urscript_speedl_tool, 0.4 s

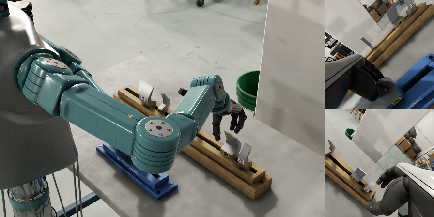R 174 868 1145, 0 100 0, 75 0 66, 50, tips 15 14 124, 21 79 125, 4 79 125. L -77 1025 1277, 2 100 3, -77 4 -64, 11, tips 15 -32 124, 20 -58 125, 4 -58 125. Base. Camera 1111, 0 57 82, 100 1 0

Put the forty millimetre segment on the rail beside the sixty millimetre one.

speedl(in_tool([-0.003, 0.039, 0.019, 0.00, 0.00, 0.00]), a=5) # right
rq_move(121) # right
set_thumb([0.000, 0.000, 0.000]) # right
set_index([0.000, 0.000, 0.000]) # right
set_middle([0.000, 0.000, 0.000]) # right
speedl(in_tool([-0.001, 0.001, 0.002, 0.00, 0.00, 0.00]), a=5) # left
rq_move(255) # left
set_thumb([-0.001, 0.033, 0.011]) # left
set_index([0.000, -0.025, 0.011]) # left
set_middle([-0.001, -0.009, 0.004]) # left
set_base([0.000, 0.000, 0.000])
